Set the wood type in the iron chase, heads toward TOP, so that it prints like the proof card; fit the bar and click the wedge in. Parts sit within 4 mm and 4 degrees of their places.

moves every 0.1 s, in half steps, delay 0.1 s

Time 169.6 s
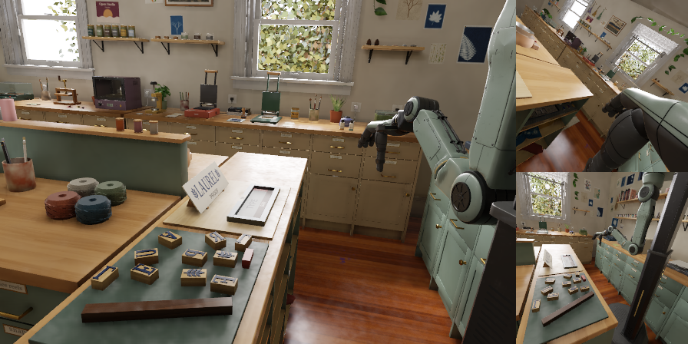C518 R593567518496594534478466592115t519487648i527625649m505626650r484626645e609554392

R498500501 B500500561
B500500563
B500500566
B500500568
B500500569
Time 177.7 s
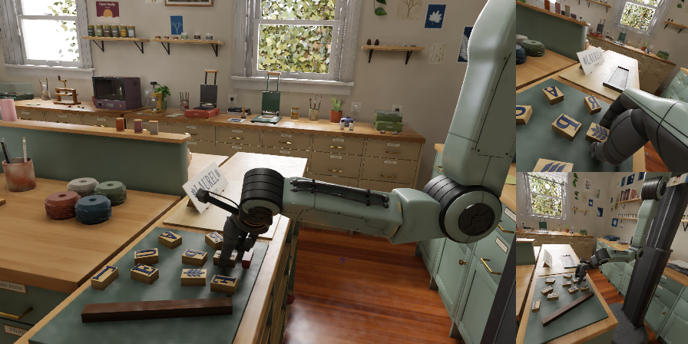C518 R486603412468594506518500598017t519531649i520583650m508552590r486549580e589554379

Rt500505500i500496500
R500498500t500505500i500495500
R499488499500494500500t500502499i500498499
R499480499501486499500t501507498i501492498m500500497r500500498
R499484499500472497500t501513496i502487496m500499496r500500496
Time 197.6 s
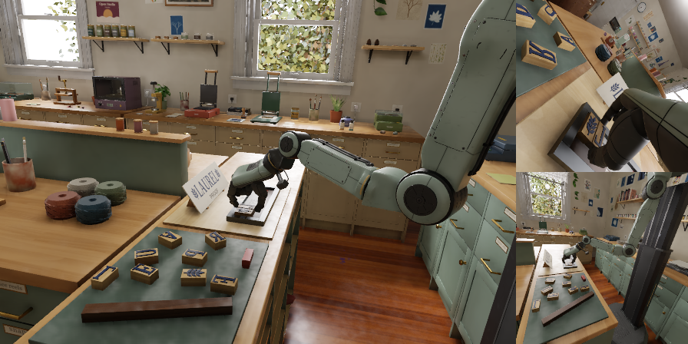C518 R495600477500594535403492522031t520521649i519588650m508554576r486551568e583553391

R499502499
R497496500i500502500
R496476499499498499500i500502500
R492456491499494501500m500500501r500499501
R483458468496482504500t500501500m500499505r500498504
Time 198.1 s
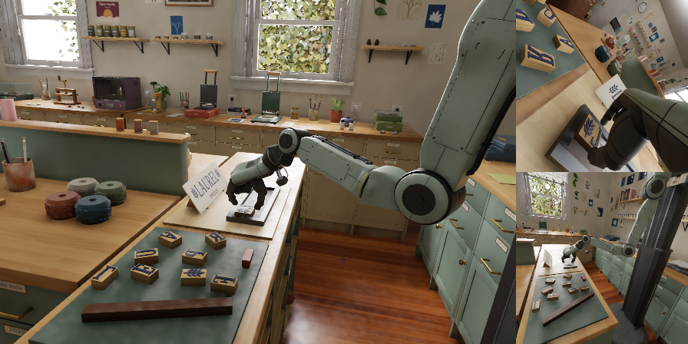C518 R494595476500594534402492520033t520520649i519591650m508554576r486551568e582553392

R471468445495472506500m500498508r500498507
R465474437496466507500m500498509r500498507
R462480434495464509500m500500507r500499507
R461484433496464507500m500500505
R459488431496462504500r500500503
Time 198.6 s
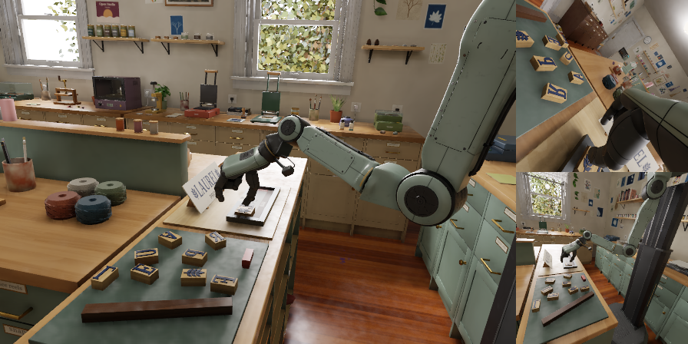C518 R484588459484595529401486490032t520521649i519591650m508552588r486548578e582553390

R458494427497462503500m500500502
R458498427499462501500
R456500426499462501500
R455500427500462500500
R455502427501462499500
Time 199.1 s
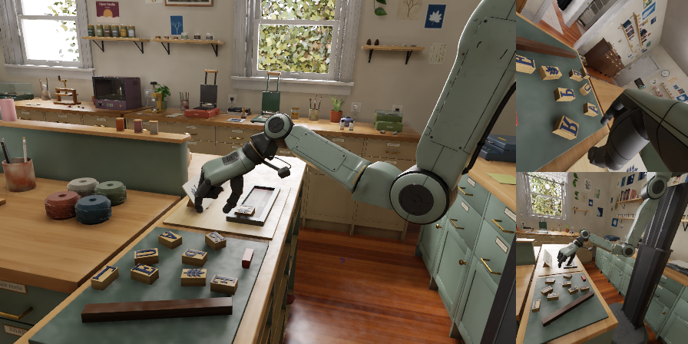C518 R472587439474594521411486456032t520521649i519591650m508552589r486548579e578552392

R456504426500464500500
R455504427501464501500
R456506426503462500500
R455506427503462500500
R456508426503464500500
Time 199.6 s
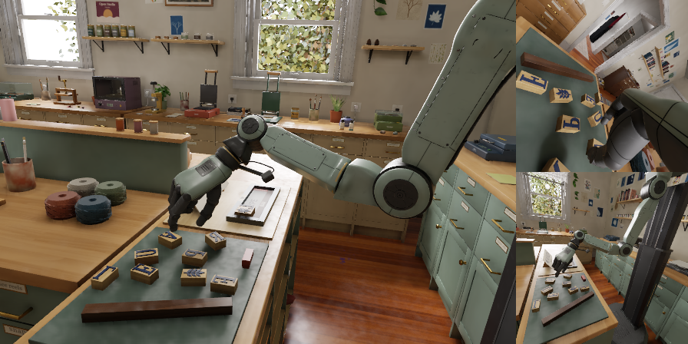C518 R460589418469594514432488428032t520521649i519591650m508552589r486548579e568550394

R455508427503464500500
R456508429503464500500
R458506430504464501500
R462508437504468501500
R476512457501478501500
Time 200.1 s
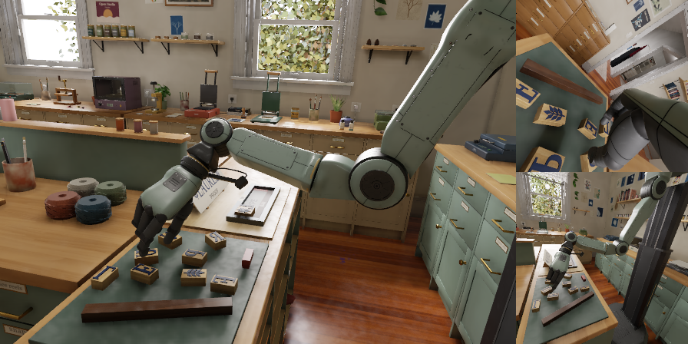C518 R448591399466594507459492409032t520521649i519591650m508552589r486548579e556546394

R487516478499490501500
R495514493499496501500
R500508500
hold
hold
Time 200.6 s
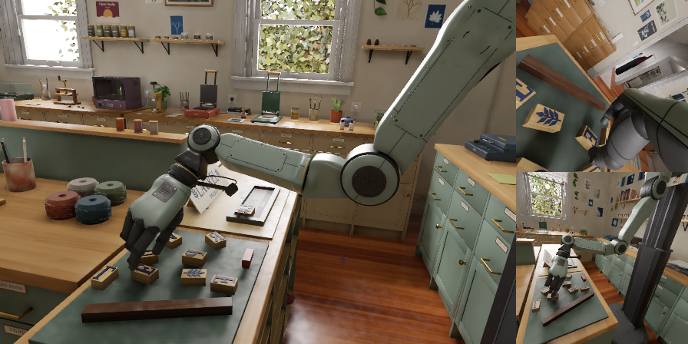C518 R446594396465593505464491407032t520521649i519591650m508552589r486548579e554545394

hold
hold
hold
R497514500t500503500i500496500
R492526500t500505500i500495500
R492532500500502500500i501495500
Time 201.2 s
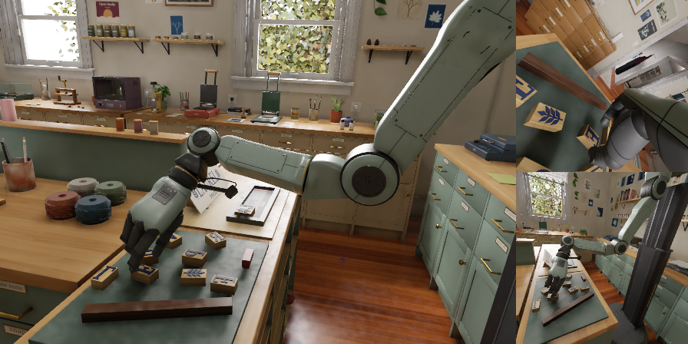C518 R446597396465593505464491407028t520523649i519588650m508552589r486548579e553545394

R494530500t500504500i501495500
R500524500t500504500i501495500
R500516500t500504500i500496500
Rt500504500i500495500
R500504500t500504500i500495500
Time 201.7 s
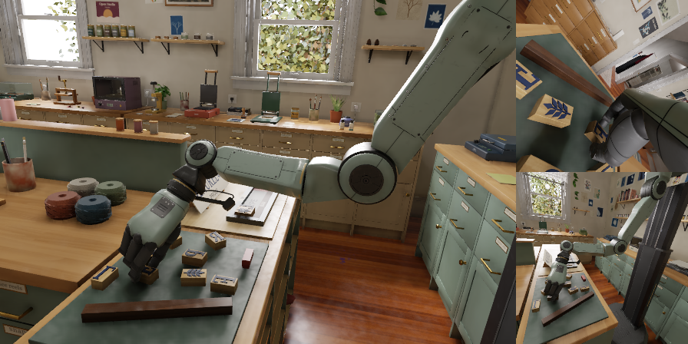C518 R445603396465593505463491407018t520529649i520581650m508552589r486548579e552544394

Rt499504500i500495500
Rt500504500i501495500
Rt500505500i501495500
R501498499t500503499i500497499
R501490499499508499500t501509497i501492497m500500497r500501498
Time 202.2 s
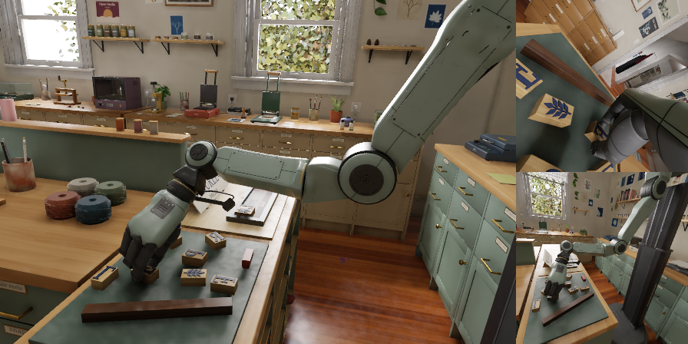C518 R445603396465593505463491407013t519533649i521577650m508552589r486548579e552545394

R499480499498518496500t502513496i502487496m500500496r500500496
R497482497497532495500t501508498i501493498m500500496
R497492497495546493500t501505499i501495499m500500496r500500497
R498500496494554492500t501506499i501494499m500500496r500500497
R497498497495556493500m500500496r500501497
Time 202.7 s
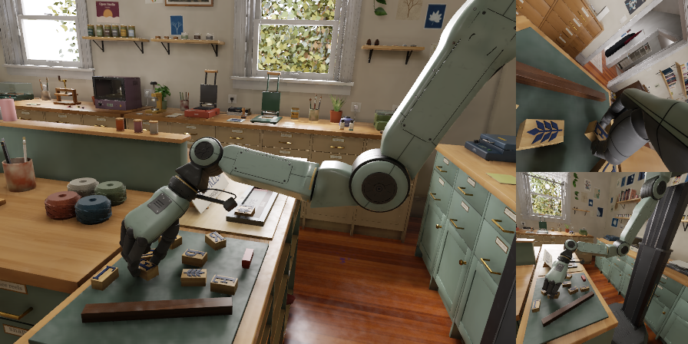C518 R445600396474596512434491426012t520533648i521576650m508552583r486549574e558548390

R497498497500554494500t501508499i501492498m500500496r500501497
R497500497501554496500t501511498i501490497m500500496r500501497
R497500497500552497500t501512497i501488496m500500496r500501497
R498500496501552499500t501514496i502486496m500501497r500501497
R498498496504552498500
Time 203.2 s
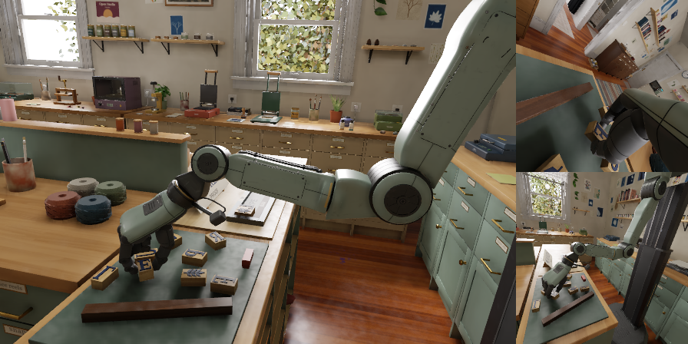C518 R445600396487597522406495468011t520534648i521575650m508553577r486550569e564550384

R498498496506550500500m500501499r500501498
R496500496507550501500r500501499
R497502497509550502500
R497502497510550501500
R498502496510550501500
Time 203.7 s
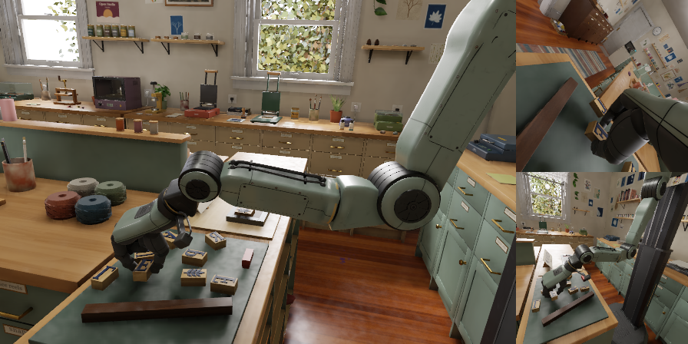C518 R445600395499595531401494514012t520534648i521576650m508554576r486552567e561549379

R497504497509544502500
R499514499506526503500
R500520500504512501500
Rt501512497i501488496
Rt501507499i501492498
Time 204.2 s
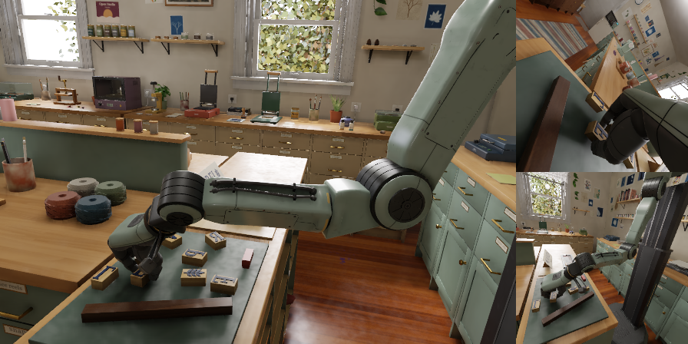C518 R444603395505593535407491536012t519534648i521576650m508554576r486552567e557547376

Rt501505499i500495499
Ri501495499
R500502500t501504499i501497499
Rt500501500i500499500
R500502500t500499500i500500499
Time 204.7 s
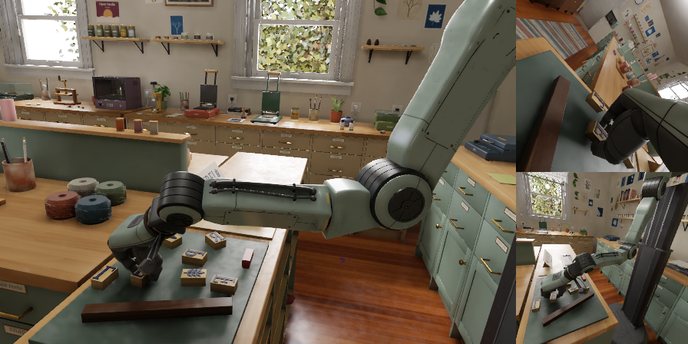C518 R444603395505593535407492536013t519533648i521577650m508554576r486552567e557547376

hold
Rt500499500i500501500
Rt501498500
Rt500495500i499504500
R499498501t501490500i499508500m500499506r500498505
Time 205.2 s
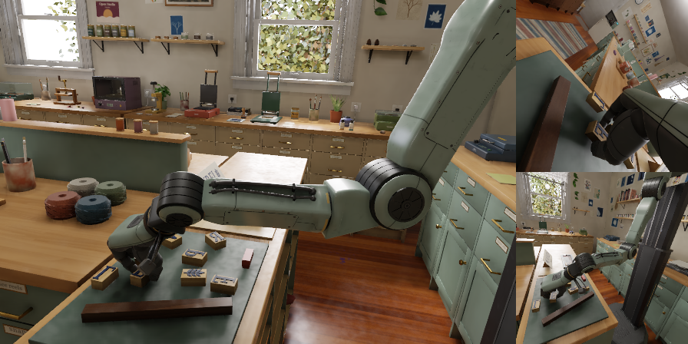C518 R444603395505593535407492536016t519532648i520579650m508554576r486552567e557547376

R499488501t501486500i499511500m500498509r500497507
R499464501t501484500i500511500m500498509r500497508
R500452500497490500500t500490500i500511500m499500507r500499507
R503460500491468498500t500492500i500511500
R506476503488452495500i500509500m500501503
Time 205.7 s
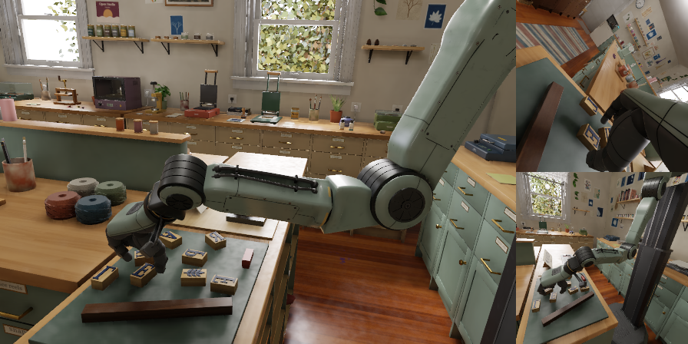C518 R444595395502594533404493526043t520513648i520597650m508552588r486548578e559548377

R506488505489446498500r500500501
R505496507490446499500
R504500504492446500500
R503498503493446502500
R504500504493446502500
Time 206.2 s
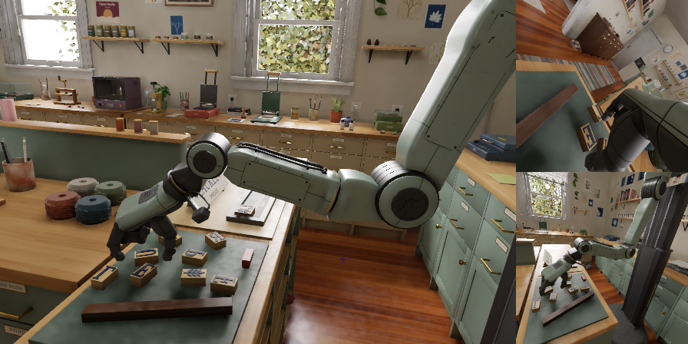C518 R445593395489597523403495475048t520510648i520602650m508553589r486548579e564550383

R506500505495446503500
R506500505496444504500
R504498504497444506500
R506500505499444507500
R506502505502444507500
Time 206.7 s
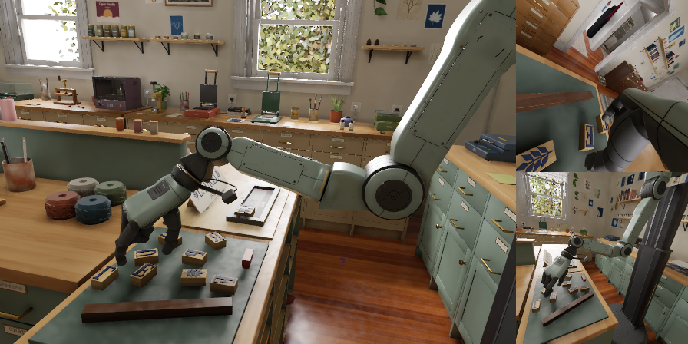C518 R446593396474596511429489430048t520510648i520602650m508553589r486548579e561548389

R504500504503444508500
R503500503503448508500
R503500503502462507500
R501502501502478504500
R503504500501490501500
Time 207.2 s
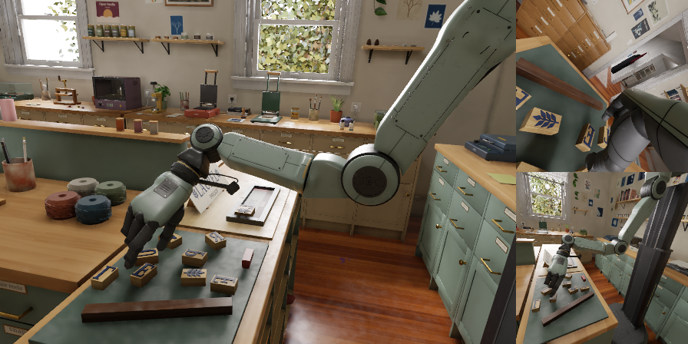C518 R446593396464593502463488408048t520510648i520602650m508553589r486548579e554545395

R500504500
R500502500
hold
hold
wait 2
R497514497500498500500t500505500i500496500
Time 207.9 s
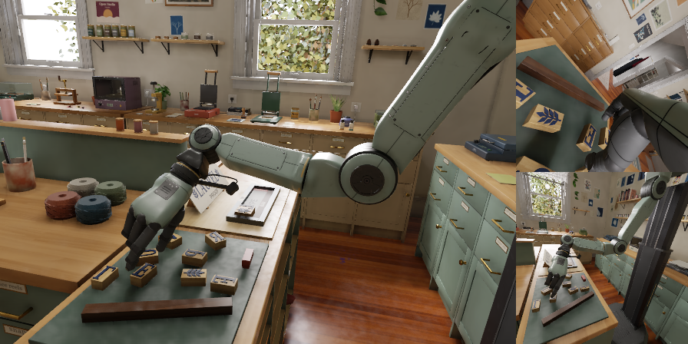C518 R447593396464593502464488407048t520510648i520602650m508553589r486548579e553545395

R493528493t500507500i500495500
R493534493501498501500i500495500
R494532495t500505500i500495500
R497524497t500504500i500495500
R500516500t500504500i500495500
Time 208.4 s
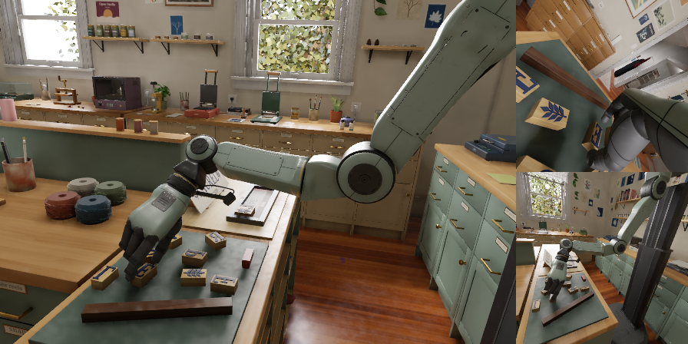C518 R445601395464593502466489407037t520518648i520595650m508553589r486548579e552544395

R500510500t500503500i500495500
Rt500503500i500495500
Rt500503500i500495500
Rt500504500i500495500
Rt500502500i500497500
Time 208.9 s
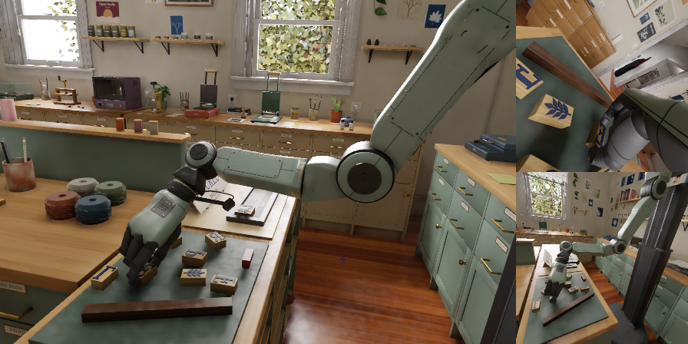C518 R445602395464593502466489407030t519522649i520588650m508553589r486548579e552544395

R500496500t501508499i501492498m500500498r500501498
R501476501t501514498i501487497m500500496r500500496
R505456507499502499500t501515497i501486497
R520456531497514497500t501516497i502486497m500500496r500500497
R536466559497528497500m500500496r500500497
R545476575496534499500m500500496r500501497
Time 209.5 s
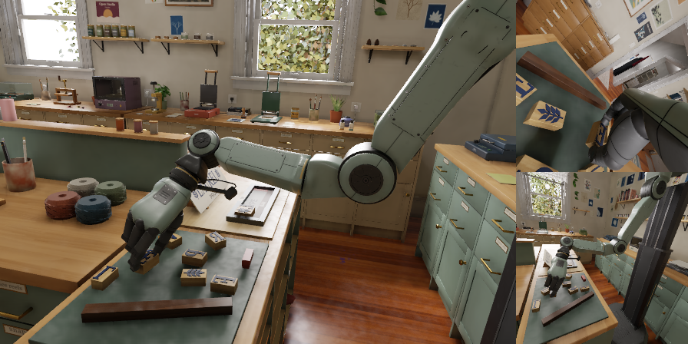C518 R448594400465594503459488410028t519523648i520586649m508553584r486549575e557546395

R548484581496536499500m500500496r500501497
R548490581497538497500m500500496r500501497
R548490581499538499500
R548490581499538499500m500501497r500501497
R548490581497538500500
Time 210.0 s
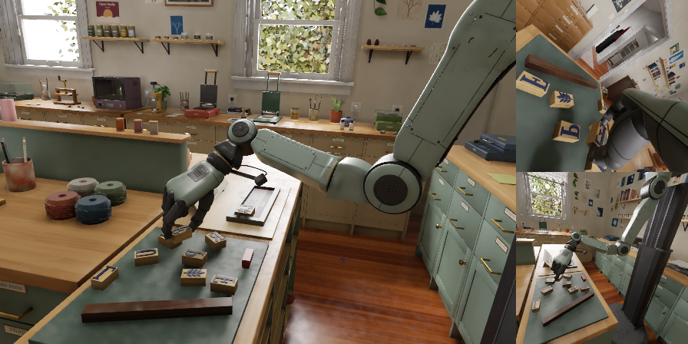C518 R461590422469594511430485430028t519523648i520586649m508553578r486550570e570550395

R547490582499538501500
R547490582500538500500r500501499
R547492580500538500500
R547494580501538499500
R547496580501538499500
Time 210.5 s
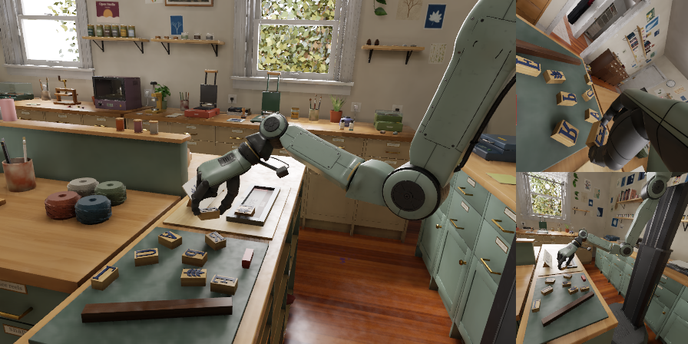C518 R475588445473594520410483459028t519523648i520586649m508554576r486551568e578552393

R546498581501538499500
R546500581503538497500
R545504578503538497500
R544508577505538497500
R541510577507538495500
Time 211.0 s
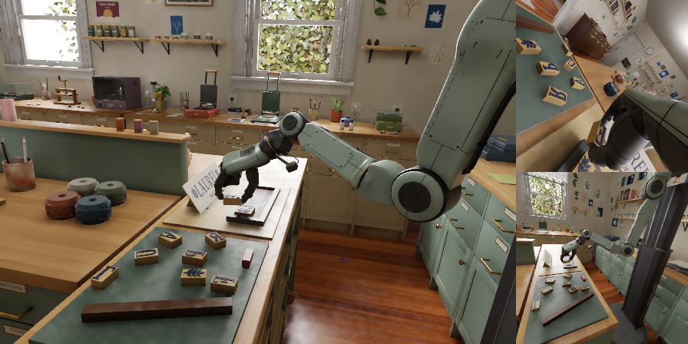C518 R488588467484595528401485493028t519523648i520586649m508554576r486551568e582553393

R540510573508536494500
R535512566507532495500
R524520545505522497500
R511522521503512497500
R503518505
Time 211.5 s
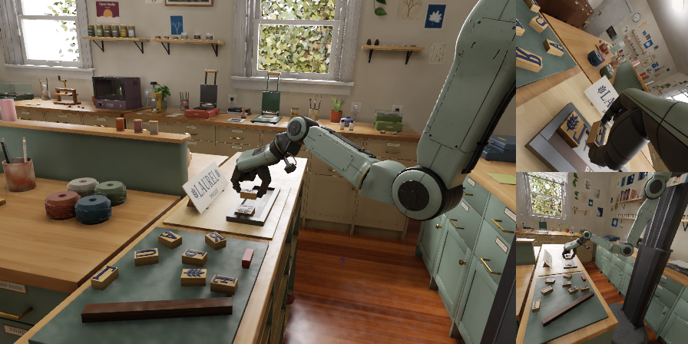C518 R497592484495594535403488520028t519523648i520586649m508554576r486551568e582552394

hold
R499502499
hold
R500502500
hold
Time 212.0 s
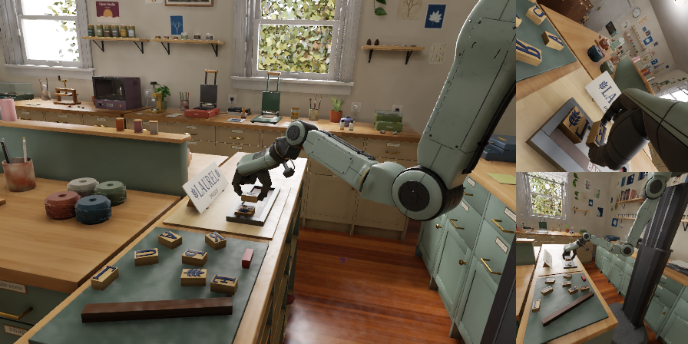C518 R498593484496593535403488521028t519523648i520586649m508554576r486551568e582553394

hold
hold
R499512501503500500500
R497526503504502498500
R497530500
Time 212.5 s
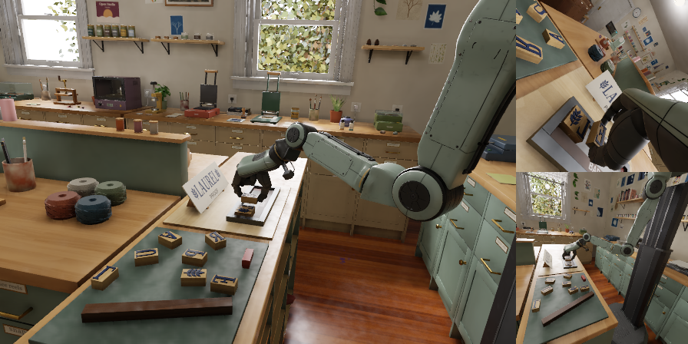C518 R497596484497593537403489521028t519523648i520586649m508554576r486551568e582553394

R497524497
R497518497
R497510497
hold
hold
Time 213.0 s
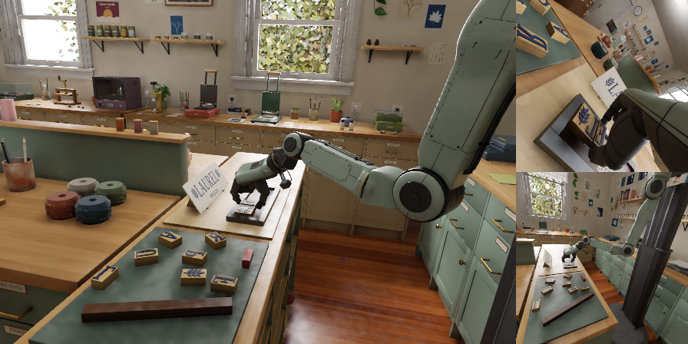C518 R497600484497593537403489521028t519523648i520587649m508554576r486551568e582553393

hold
R500502500t501508499i501493499
R500504500t500499500i500499500
Ri500501500
hold
Rt500501500i500501500
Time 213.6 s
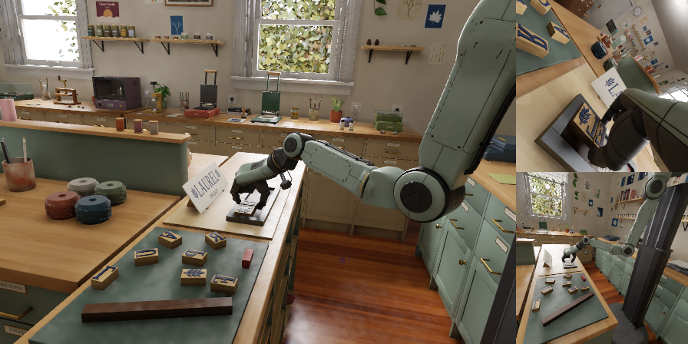C518 R497600484497593537403488521031t519521648i519588649m508554576r486551568e582553393

R499502501t500499500i500502500
R499500501t500496500i500506500m500500501r500500501
R497492500t500491500i500512501m500499506r500498505
R496472496499502501500t500490500i501516500m500500507r500499506
R497454489497504506500t500494500i500509500m500500507r500499507
R491458465494510513500i500502500m500500507r500499506
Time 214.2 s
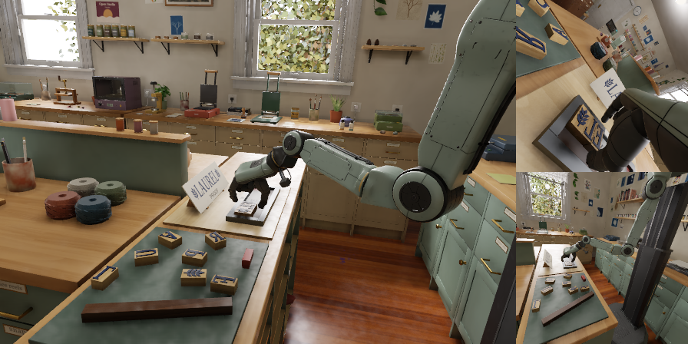C518 R496597483497593537403488523048t519511648i520603650m508553583r486550573e582553393

R485470441488518522500r500499505
R483478429484522526500
R485480427482524527500m500500502
R483484429480524525500r500499501
R483486429482522524500
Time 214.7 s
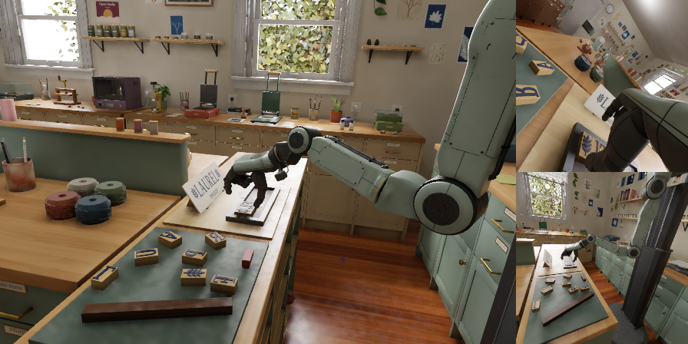C518 R492589466483595526414472543048t519510648i520602650m508553589r486549579e591554381

R483490429479522521500
R482496430476522518500
R479504430473522516500
R479510433470522513500
R481514437468520509500
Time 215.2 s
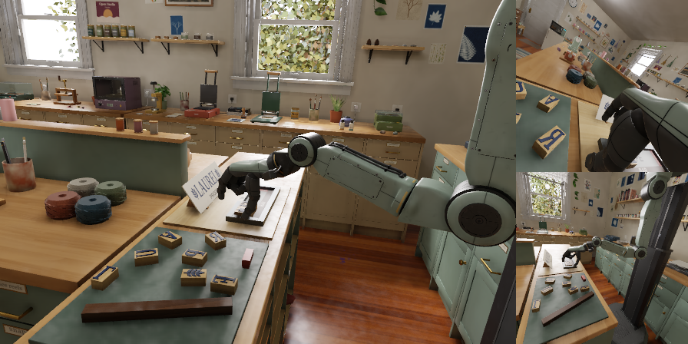C518 R486588446470595510431471566048t519510648i520602650m508553590r486548580e598554376

R484518443471518506500
R489522461479512503500
R495522479489506501500
R497516492494502500500
R500508497
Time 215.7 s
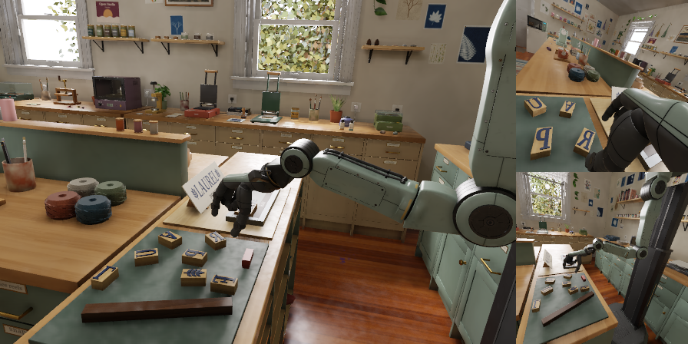C518 R483593434467594496441482578048t519510648i520602650m508553590r486548580e599554376

R500504500
hold
hold
hold
hold
R487512496t500504500i500497500
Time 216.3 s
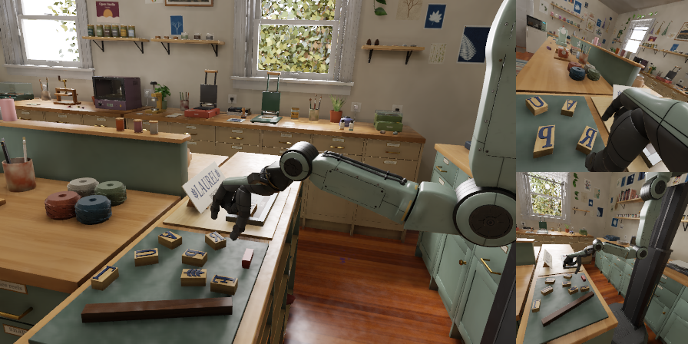C518 R483594434467594495440483578048t519510648i520602650m508553590r486548580e599554376

R475526491t500506500i500495500
R477532493t500506500i500495500
R486532495t500505500i500495500
R493524496t500504500i500495500
R497516497t500504500i500495500
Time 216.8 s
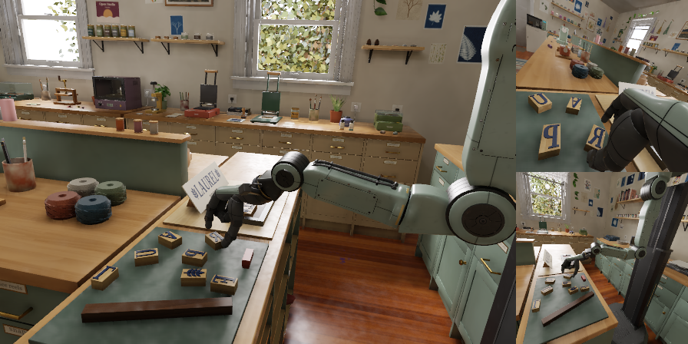C518 R478601433467594495440483578038t519517648i520596650m508553590r486548580e596554378

R500508500499502501500t500504500i500495500
R500506500i500495500
Rt500504500i500495500
Ri500495500
Rt500499500i500499500
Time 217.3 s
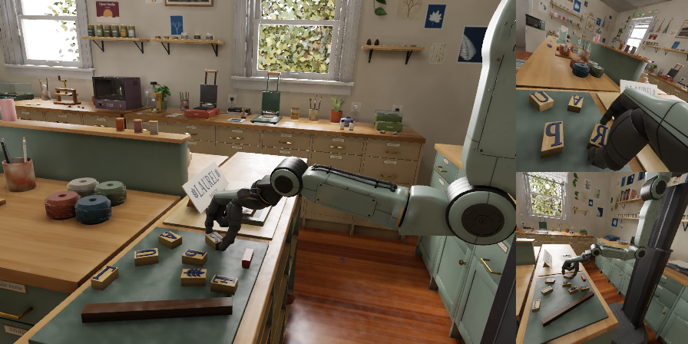C518 R478602432466594495441483579031t519521649i520588650m508553590r486548580e596554378

R501502501t501505500i501495499m500500499r500501499
R501484501t501511499i501489498m500499496r500500497
R502460507503498500500t501516498i502485497r500500496
R510446531510492501500m500500496
R522446557516484501500t501517497i502485497m500500496r500500497
R530458572517480499500m500500496r500500497
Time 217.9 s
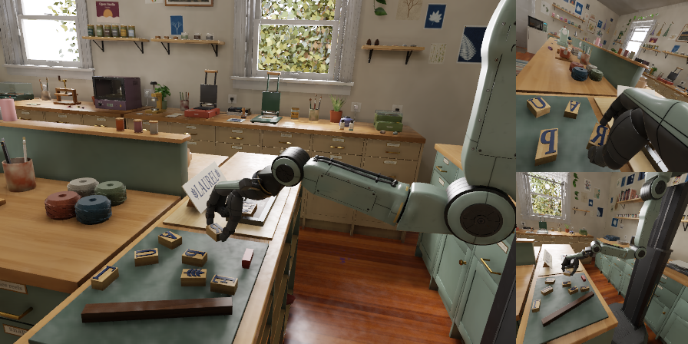C518 R479594437466594498438479575028t520522649i520586650m508552585r486548576e596554378

R529468579517478499500m500500496r500501497
R527480581513476498500m500500496r500501497
R526488582507474495500m500500496r500501497
R529496585501474496500
R532502593496472496500m500501498r500501497
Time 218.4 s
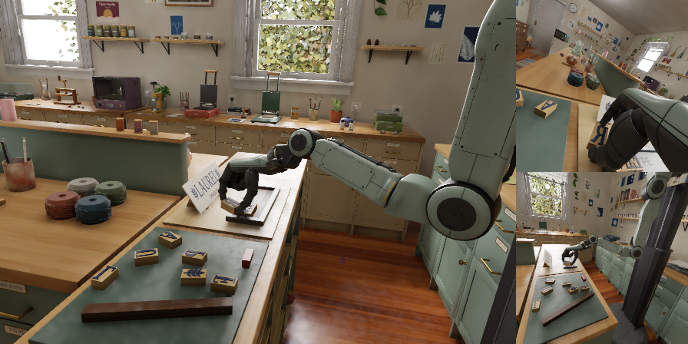C518 R487587459468595500422474557028t520522649i520586650m508552578r486550570e588554385

R534506600491470495500
R533506602488468495500t500516497m500501498r500501498
R529508593488468495500
R527510581489474498500
R524510569489478498500
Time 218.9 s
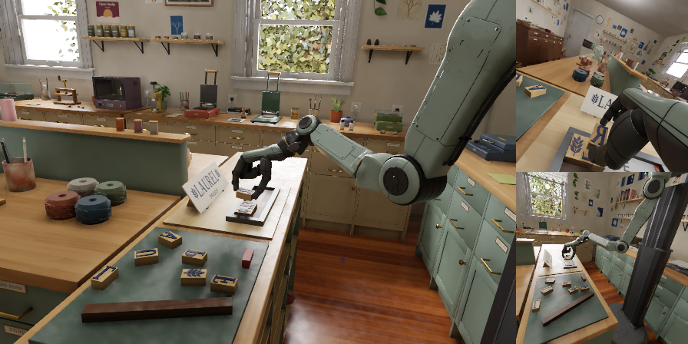C518 R496589484473595483408481534028t519523649i520586650m508554576r486551568e577547414

R517512547494484497500
R508516524499492499500
R502518504499498499500
R500510500
R500504500
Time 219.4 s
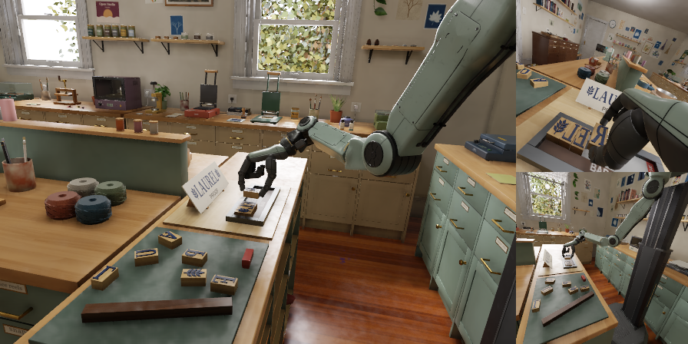C518 R499593493476594475405483526028t519523649i520586650m508554575r486551568e575542425

R500502500
hold
hold
hold
R499514499
